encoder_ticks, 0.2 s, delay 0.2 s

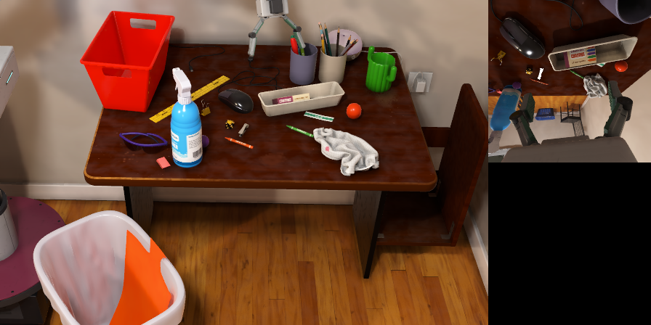R joints -15 61 111 -28 90 -90, 904 118 176, 13 -46 -88, 97 26 1, 126. Torso joints 301. Base. Camera 775 -1481 1130, 2 76 -65, 100 -1 2
1873,2737,3316,1724,3071,1029,126,301,0,0,2048

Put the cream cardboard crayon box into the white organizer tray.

done
